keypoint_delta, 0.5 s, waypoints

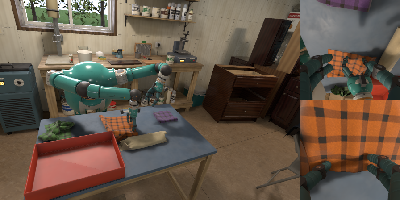R -53 667 906, -4 99 10, -37 -11 92, 69, tips 0 -45 145, 12 41 147, -12 41 146. L 61 525 993, -33 93 -16, 42 0 -91, 67, tips 0 43 146, 12 -41 147, -12 -41 147. Base. Camera 689, 5 46 89, 99 -11 0

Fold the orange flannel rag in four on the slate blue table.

R503503495493500515504501488t500508500i500494500m500494500 L501500500501501495497501503t500500500i500500500m500500500 B500500500
